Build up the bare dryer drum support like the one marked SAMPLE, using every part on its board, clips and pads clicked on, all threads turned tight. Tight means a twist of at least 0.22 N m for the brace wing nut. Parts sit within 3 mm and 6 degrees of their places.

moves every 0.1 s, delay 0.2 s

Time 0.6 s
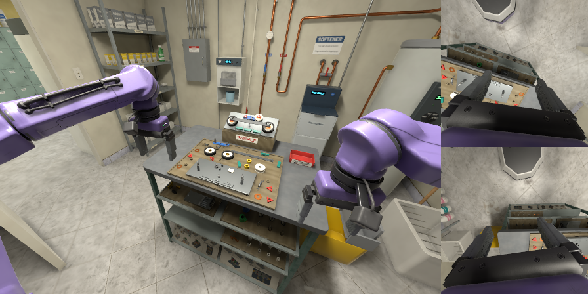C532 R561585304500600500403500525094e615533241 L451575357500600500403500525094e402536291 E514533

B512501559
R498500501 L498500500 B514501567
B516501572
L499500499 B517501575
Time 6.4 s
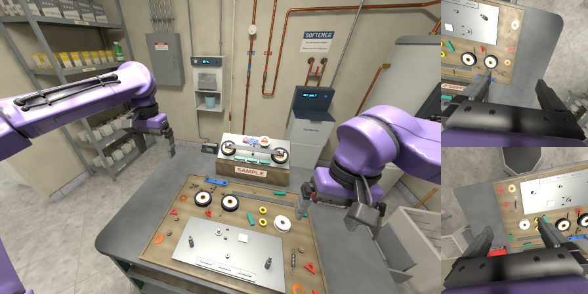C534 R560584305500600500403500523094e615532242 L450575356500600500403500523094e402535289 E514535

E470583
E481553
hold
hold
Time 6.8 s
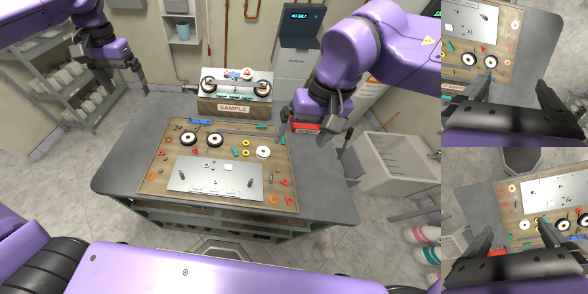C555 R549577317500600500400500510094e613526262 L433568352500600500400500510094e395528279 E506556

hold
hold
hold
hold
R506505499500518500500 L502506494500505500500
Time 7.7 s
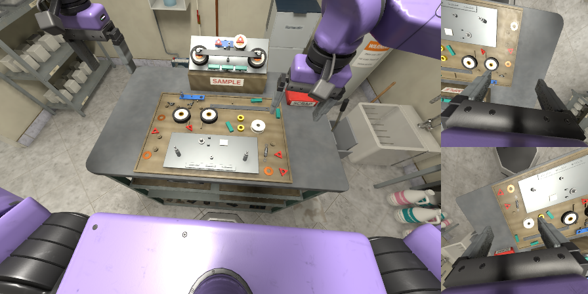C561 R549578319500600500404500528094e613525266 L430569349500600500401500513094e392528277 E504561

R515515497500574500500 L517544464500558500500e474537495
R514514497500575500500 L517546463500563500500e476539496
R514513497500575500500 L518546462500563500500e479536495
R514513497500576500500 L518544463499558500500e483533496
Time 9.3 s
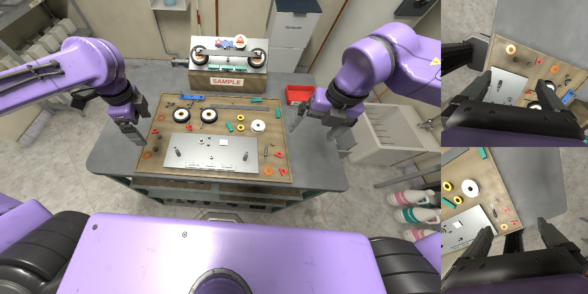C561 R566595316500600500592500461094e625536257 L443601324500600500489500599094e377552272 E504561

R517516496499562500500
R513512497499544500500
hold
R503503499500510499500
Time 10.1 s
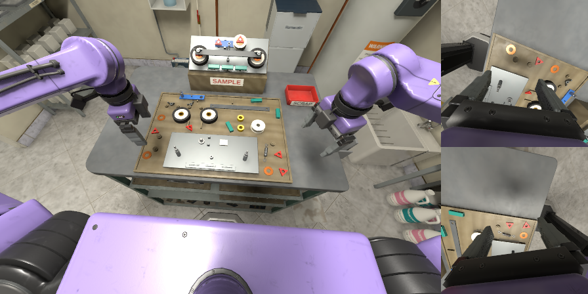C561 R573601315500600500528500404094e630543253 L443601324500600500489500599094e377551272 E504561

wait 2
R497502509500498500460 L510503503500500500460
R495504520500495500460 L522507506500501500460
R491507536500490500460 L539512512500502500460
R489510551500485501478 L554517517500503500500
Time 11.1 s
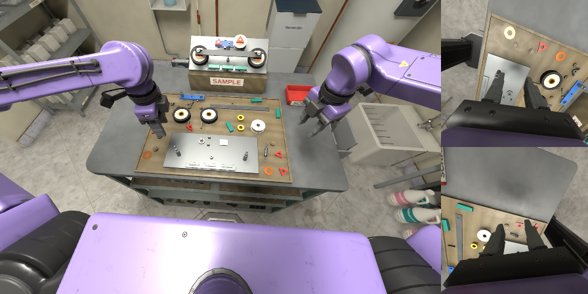C561 R570604329500600499541499409042e623537265 L458606328499600500492500600043e387544285 E504561

R487510552502484501500 L580524522501506498500e570503547
R490508539502490501500 L581524522501506498500e572510542
R494505524 L581524522501506499500e574516537
R496502512501498500500 L580524521501506499500e575519530
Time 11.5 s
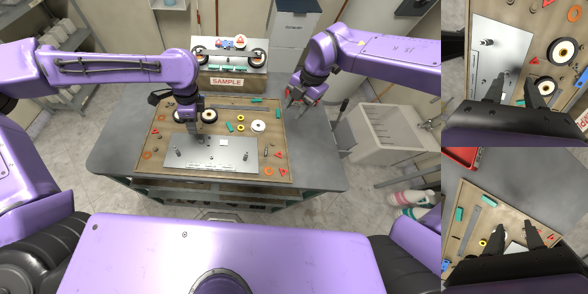C561 R565608349500600499562499422042e611536281 L482613335499600499498501600043e408540302 E504561

L576522520501505499500e572520522
L569521518501504499500e567522515
L556517515501503498500
L543513512
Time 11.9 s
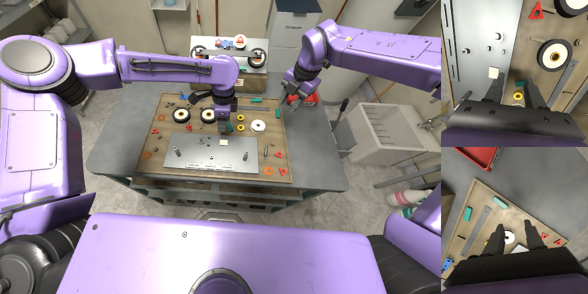C561 R563609355500600500565500424042e607537285 L506621343499600499504501600043e431545312 E504561

R500499500 L526507508
L513503504
hold
hold
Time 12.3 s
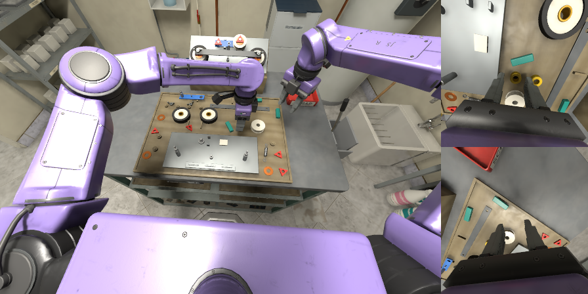C561 R563609355500600500565500424042e607537285 L521625347500600499507501600043e446551315 E504561

L500500501500500500500
hold
L500500500
hold
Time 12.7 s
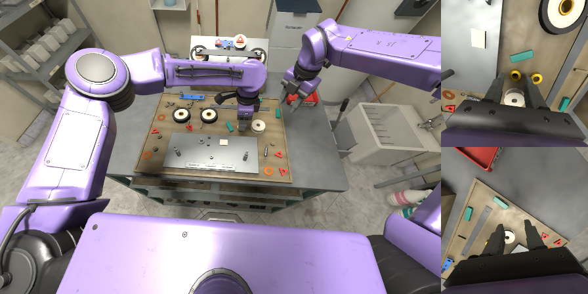C561 R563609355500600500565500424042e607537285 L523626347500600500507500600043e448551315 E504561

hold
L500500500
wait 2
L500507500
L500513500
L500519500
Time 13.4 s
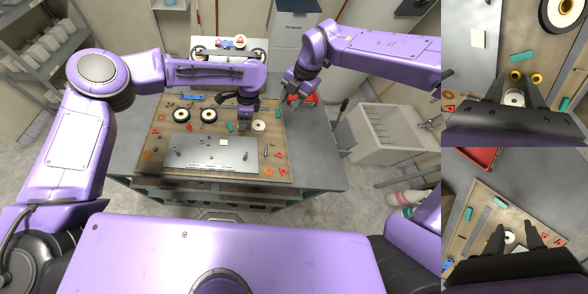C561 R563609355500600500565500424042e607537285 L523626347500600500507500600043e448551315 E504561

L500519501
L500515500
L500510500
hold
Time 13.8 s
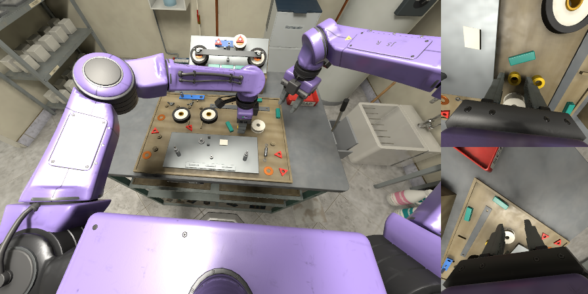C561 R563609355500600500565500424042e607537285 L523631348500600500507500600043e448553315 E504561

L499502500500500500460
L499501500500500500460
L500501500500500500472
hold
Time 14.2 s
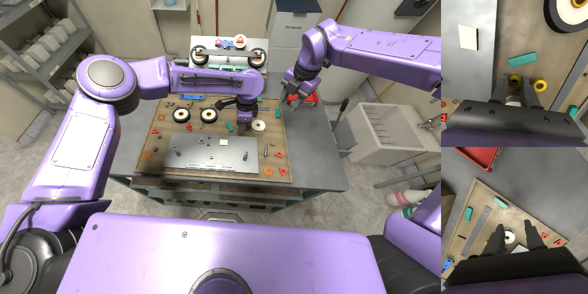C561 R563609355500600500565500424042e607537286 L523633348500600500507500600027e449554316 E504561

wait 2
L500499500
L499492500e496499500
R499501500 L496484498
R491504501 L486474493
R480508502 L473469485500501500500
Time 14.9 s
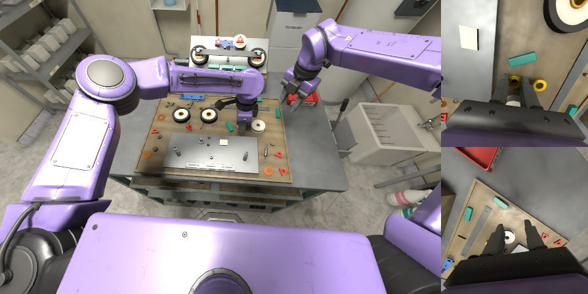C561 R563609355500600500565500424042e607537285 L522632348500600500507500600027e448554316 E504561

R464514505 L458470477500502500500e452475492
R450520507 L447474471500503500500e441477488
R438525508 L440477468499503500500e436480484
R432528509 L437479467499503501500e435483479
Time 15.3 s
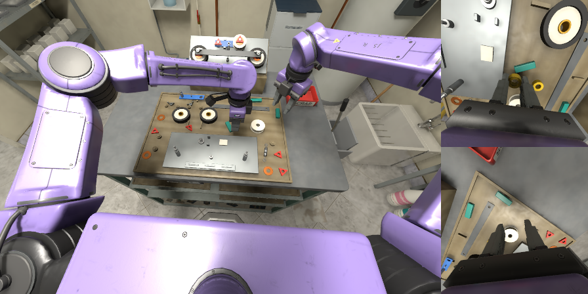C561 R556612356500600500565500424042e604538288 L514623343500600501508499600027e440548314 E504561

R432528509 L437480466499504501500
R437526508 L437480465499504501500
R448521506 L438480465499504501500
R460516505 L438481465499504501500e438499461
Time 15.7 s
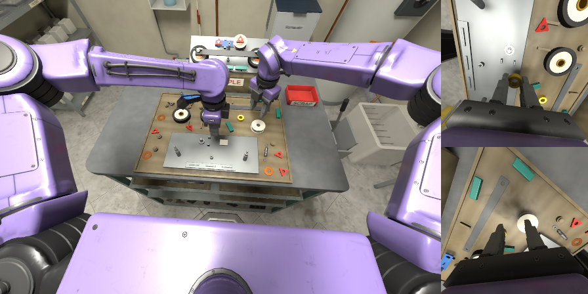C561 R536621359501600499565499424042e592542298 L495616333501600501512499599027e419542308 E504561

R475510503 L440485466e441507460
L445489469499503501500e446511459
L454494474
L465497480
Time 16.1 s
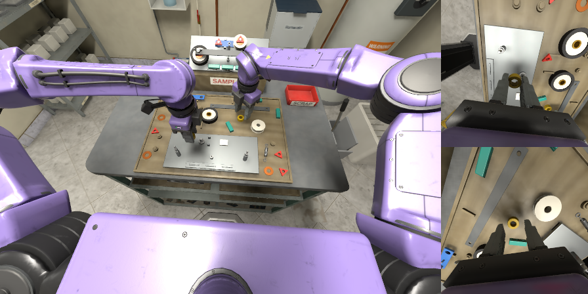C561 R524626360500600500565499424042e581546303 L476611322501600501516499599027e399541296 E504561

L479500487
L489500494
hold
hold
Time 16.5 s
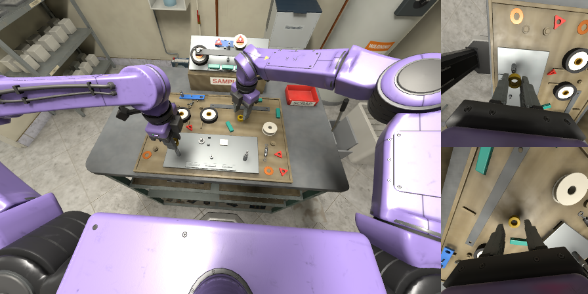C561 R523626360500600500565500424042e580546304 L465610316500600500517499599027e388545286 E504561

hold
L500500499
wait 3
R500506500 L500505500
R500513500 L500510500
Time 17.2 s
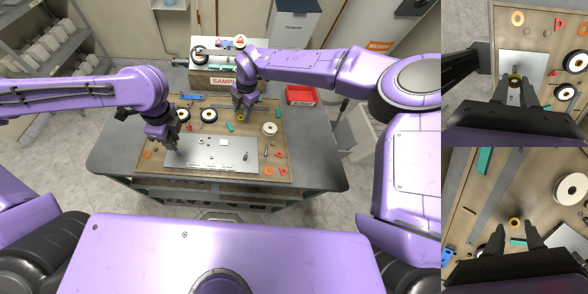C561 R523626360500600500565500424042e580546304 L464610316500600500517500599027e387545285 E504561

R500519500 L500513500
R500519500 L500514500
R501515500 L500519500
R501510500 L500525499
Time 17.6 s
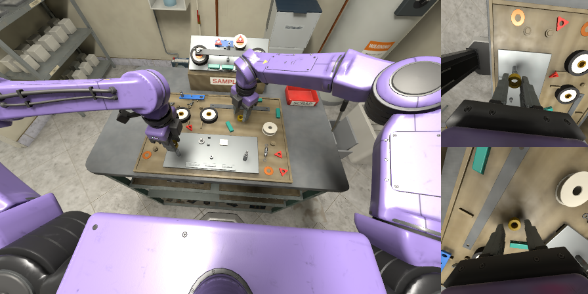C561 R523630360500600500565500424042e580548304 L464612316500600500517500599027e387546286 E504561

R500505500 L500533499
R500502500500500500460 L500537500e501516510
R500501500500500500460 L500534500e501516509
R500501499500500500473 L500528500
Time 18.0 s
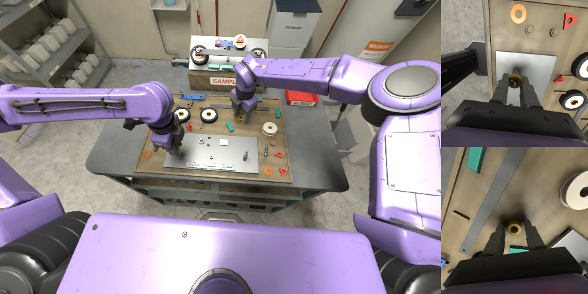C561 R523633360500600500565500424038e580550305 L464621316500600500517500599027e387548288 E504561

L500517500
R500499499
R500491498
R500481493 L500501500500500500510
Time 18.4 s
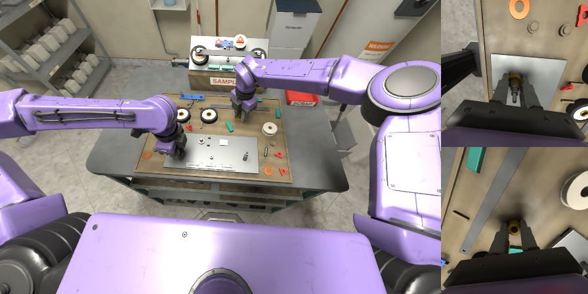C561 R523633360500600500565500424027e580550305 L464629316500600500517500599027e387552290 E504561

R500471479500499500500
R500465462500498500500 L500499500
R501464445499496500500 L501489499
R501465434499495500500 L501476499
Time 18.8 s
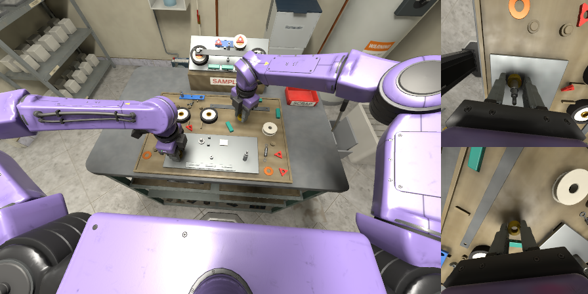C561 R523627357500600500566500425027e582547303 L464630316500600500517500599037e387553290 E504561

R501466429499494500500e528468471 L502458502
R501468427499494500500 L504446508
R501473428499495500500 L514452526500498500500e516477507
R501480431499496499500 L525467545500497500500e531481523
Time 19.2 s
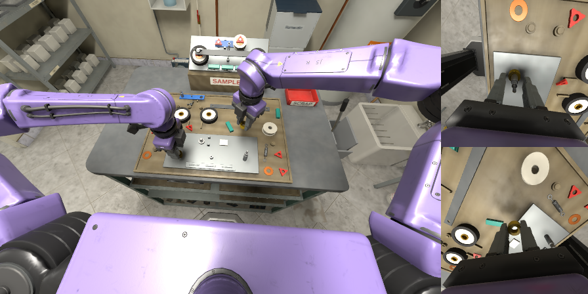C561 R523616337500600501570501428027e591537296 L464622316500600500517500599037e387550289 E504561

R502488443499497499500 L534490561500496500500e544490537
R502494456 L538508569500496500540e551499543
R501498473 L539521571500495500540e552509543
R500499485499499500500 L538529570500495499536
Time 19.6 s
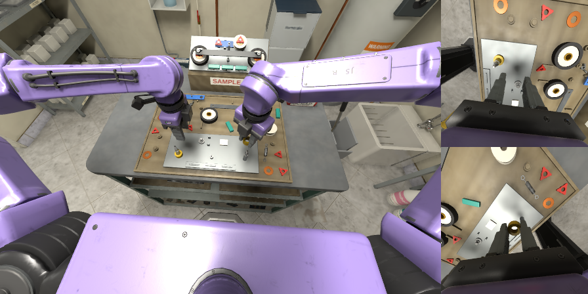C561 R524610317500600501573500431027e598531288 L472612330500600500514500599039e395544294 E504561

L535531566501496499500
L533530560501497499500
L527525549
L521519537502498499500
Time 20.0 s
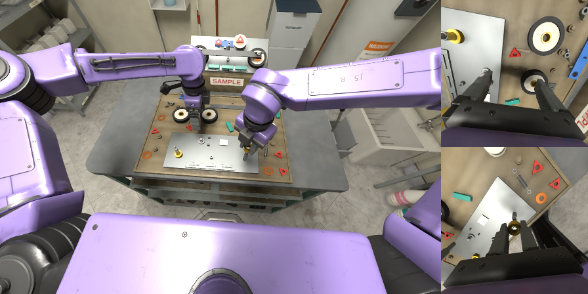C561 R524610312500600500573500432027e600530285 L483620351500600499509501600090e412547307 E504561

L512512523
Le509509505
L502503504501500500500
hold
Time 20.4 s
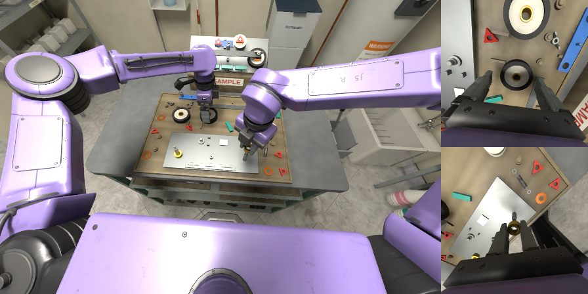C561 R524610312500600500573500432027e599530285 L489625363500600499507501600090e424552313 E504561

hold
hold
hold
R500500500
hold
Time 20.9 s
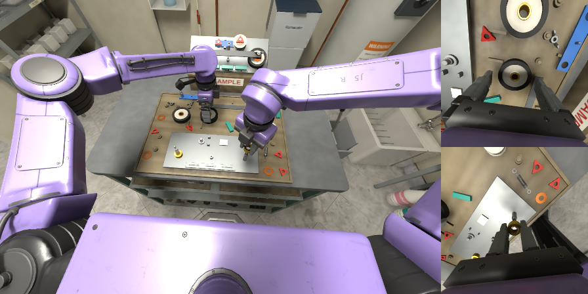C561 R524610312500600500573500432027e600530285 L490626363500600500507500600090e425553314 E504561

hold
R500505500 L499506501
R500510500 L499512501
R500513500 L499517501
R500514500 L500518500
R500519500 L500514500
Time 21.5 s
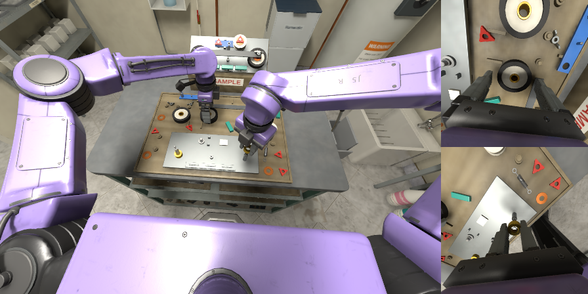C561 R524611312500600500573500432027e600530286 L490628364500600500507500600090e425553314 E504561

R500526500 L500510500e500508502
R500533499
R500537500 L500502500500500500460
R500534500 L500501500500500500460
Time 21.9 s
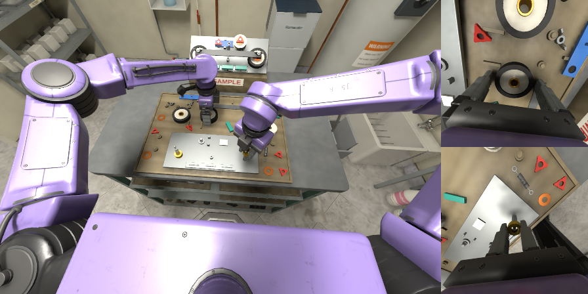C561 R524618312500600500573500432027e599532288 L490632364500600500507500600090e425556314 E504561

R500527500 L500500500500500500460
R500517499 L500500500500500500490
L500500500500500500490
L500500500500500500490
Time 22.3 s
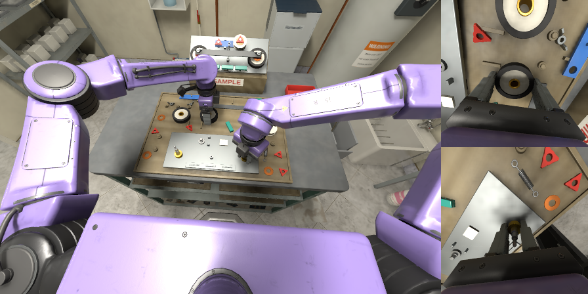C561 R524628312500600500573500432027e597536292 L489633364500600500507500600075e425556315 E504561

R500501500500500500510
hold
hold
hold
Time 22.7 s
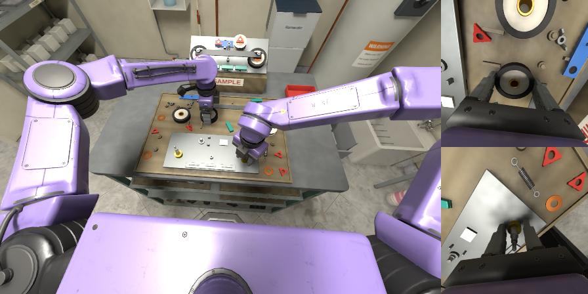C561 R524629312500600500573500432037e597537293 L489633364500600500507500600075e425556315 E504561

R500498500
R500489500
R500477500 L500498499
R501458502500499500500 L501491498
R505446506500498500500 L503481495
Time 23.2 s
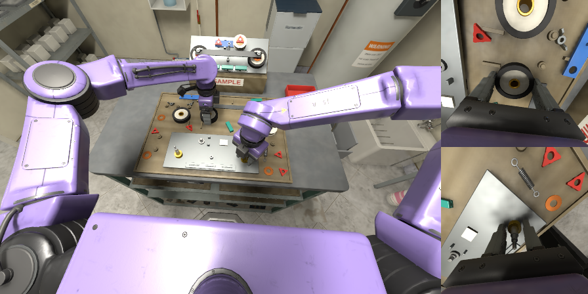C561 R524628312500600500573500432037e597537293 L489633364500600500507500600075e425556315 E504561

R517453523500493500500 L512471482
R530471541500488500493 L521466467500501500500
R542493556500483500500 L531466453e504474493
R548508564500479500500 L537469444499502500500e508474493
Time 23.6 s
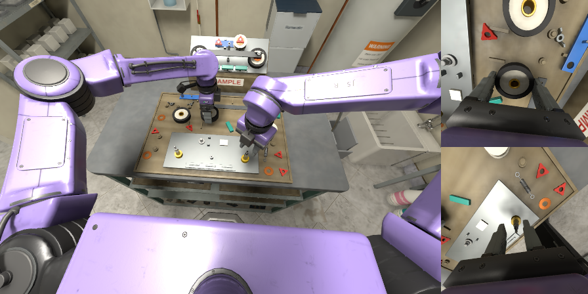C561 R527613316500600500576500435037e600532287 L492627361500600500507500600075e425554314 E504561

R550517567500476500500 L540472440499503500500e513476494
R550521567500474499500 L541473437499503500500e518474493
R550522567500474499500 L541474435499503500500e522474493
R550523567501475499500 L542476435499503500500e526475492
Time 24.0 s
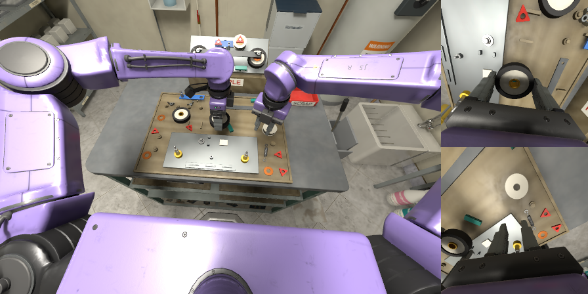C561 R540615335499600499589500454030e604535286 L503617344500600500509500600075e426545311 E504561

R548522564501479500500 L541482436e529478492
R544521559501482500500 L539489440500502500500e531482493
R536517548501488500500 L532495449500502500500
R527513536501492499500 L524498460
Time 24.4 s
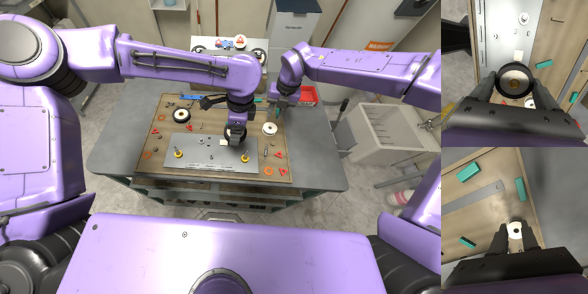C561 R556622356500600499598500478030e604542291 L516610324500600500512500599075e434537309 E504561

R516508522 L515499475
R508504512
hold
R500501502501500500500
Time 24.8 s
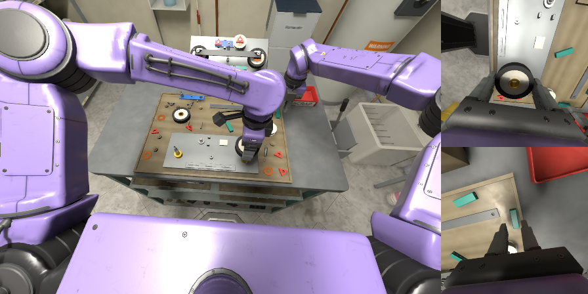C561 R564626367500600499599500487030e600547295 L523609312500600500514500599075e442533307 E504561

L500500499
hold
hold
hold
hold
